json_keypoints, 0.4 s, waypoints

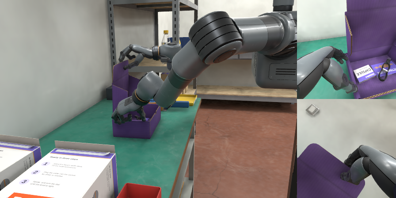R 659 -10 1040, 74 15 -65, 64 13 76, 11, tips 16 29 124, 24 57 125, 6 56 125, -13 40 67. L 574 144 846, 4 -51 -86, -98 -18 6, 78, tips 18 0 124, 28 -94 125, 6 -94 124, -13 -41 64. Base. Camera 209 1071 1199, 29 -92 -27, -96 -29 -3
{"right": {"points": [569.2, -28.4, 1118.2, 648.8, -12.0, 1028.5, 668.3, -7.9, 1051.9], "thumb": [16.5, 29.2, 123.9], "index": [24.4, 56.9, 125.1], "middle": [5.6, 56.0, 124.9], "ring": [-13.1, 40.5, 66.6]}, "left": {"points": [568.5, 205.2, 949.3, 525.6, 135.2, 849.0, 621.7, 152.6, 843.5], "thumb": [17.7, 0.4, 124.2], "index": [27.9, -93.9, 124.7], "middle": [5.6, -94.1, 124.4], "ring": [-13.2, -40.8, 63.9]}, "base": [0.0, 0.0, 0.000]}

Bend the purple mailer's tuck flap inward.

{"right": {"points": [528.5, -33.7, 1071.2, 628.6, -13.2, 1007.4, 637.5, -11.3, 1025.2], "thumb": [19.7, 57.5, 113.3], "index": [23.5, 40.4, 118.4], "middle": [5.6, 43.9, 118.2], "ring": [-13.1, 40.4, 63.6]}, "left": {"points": [565.4, 200.8, 943.0, 522.4, 131.1, 841.9, 621.0, 149.4, 837.3], "thumb": [16.5, 2.1, 124.0], "index": [27.7, -94.0, 124.7], "middle": [5.6, -94.9, 124.4], "ring": [-13.3, -40.2, 66.8]}, "base": [-0.1, 0.0, 0.000]}
